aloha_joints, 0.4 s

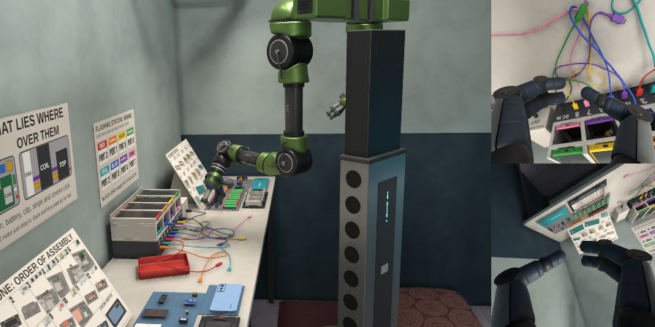R joints 56 3 131 27 -95 -136, 420 -454 392, 57 46 -68, -40 88 26, 19, tips 0 -19 130, 12 17 131, -12 18 130. L joints 2 -8 103 -42 -96 -77, 421 313 116, 14 7 -99, -28 96 3, 20, tips 0 19 130, 12 -18 131, -12 -18 131. Torso joints 776. Base. Camera -1059 1514 735, 71 -67 -23, -69 -72 -3
[0.032, -0.142, 1.794, -0.739, -1.678, -1.343, 0.16, 0.000, 0.019, 0.130, 0.012, -0.018, 0.131, -0.012, -0.018, 0.131, 0.981, 0.057, 2.293, 0.478, -1.656, -2.371, 0.15, 0.000, -0.019, 0.130, 0.012, 0.017, 0.131, -0.012, 0.018, 0.130, 0.776, 0.000, 0.000, 0.000]

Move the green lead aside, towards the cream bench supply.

[0.012, -0.218, 1.710, -0.678, -1.373, -1.476, 0.16, 0.000, 0.019, 0.130, 0.012, -0.018, 0.131, -0.012, -0.018, 0.131, 0.981, 0.057, 2.294, 0.478, -1.656, -2.371, 0.15, 0.000, -0.019, 0.130, 0.012, 0.018, 0.131, -0.012, 0.018, 0.130, 0.776, 0.000, 0.000, 0.000]
